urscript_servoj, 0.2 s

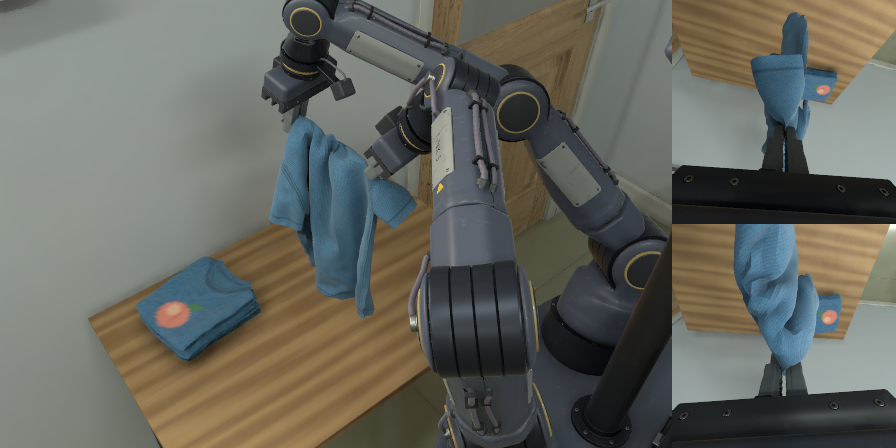R joints -41 55 1 22 -26 103 33, 557 68 523, 26 0 -97, 0 100 0, 4. L joints -39 1 13 100 -41 73 55, 383 67 521, 58 -1 -82, 1 100 0, 2. Torso joints 588. Base. Camera -76 630 1105, 50 -52 -69, -73 -68 -2
servoj([-0.7153, 0.9593, 0.0170, 0.3801, -0.4579, 1.8027, 0.5751]) # right
rq_move(246) # right
servoj([-0.6852, 0.0130, 0.2207, 1.7513, -0.7110, 1.2822, 0.9623]) # left
rq_move(250) # left
set_torso([0.588])
set_base([0.000, 0.000, 0.0000])

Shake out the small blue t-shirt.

servoj([-0.7148, 0.9595, 0.0174, 0.3807, -0.4573, 1.8017, 0.5749]) # right
servoj([-0.6849, 0.0133, 0.2206, 1.7517, -0.7109, 1.2814, 0.9625]) # left
rq_move(247) # left
